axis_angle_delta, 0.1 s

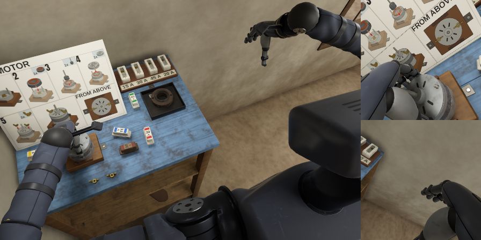R 543 -179 272, 0 0 -100, 100 0 0, 96, tips 15 -12 123, 21 106 124, 4 106 125, -13 107 122, -28 104 102. L 480 480 92, -1 1 -100, -99 -16 1, 82, tips 16 2 125, 21 -95 125, 4 -95 126, -13 -92 122, -28 -93 108. Base. Camera 16 292 844, 50 -20 -84, -32 -95 3

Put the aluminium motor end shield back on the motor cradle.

right position: 0.0 0.0 0.0
left position: -0.1 0.0 -0.4; rotation: -0.04 0.66 0.75 0.1; gripper: 6.7; thumb: 0.0 -2.0 0.1; index: -0.1 1.7 0.1; middle: 0.1 0.7 0.0; ring: 0.0 0.0 0.0
base: 0.0 0.0 0.0
